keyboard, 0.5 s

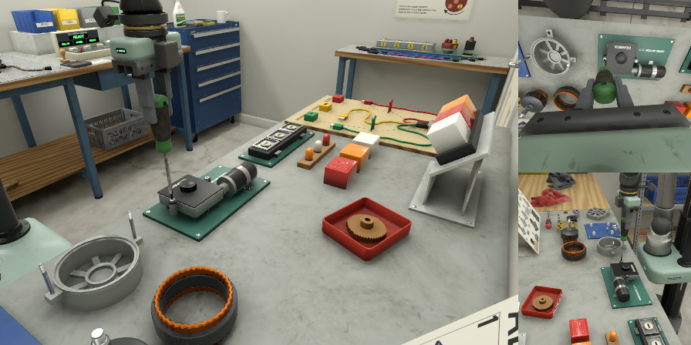R -170 190 554, 0 100 0, 41 0 91, 31. Base. Camera 415, 0 48 88, 100 0 0

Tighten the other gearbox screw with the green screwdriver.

> d2 w1 e62 x9
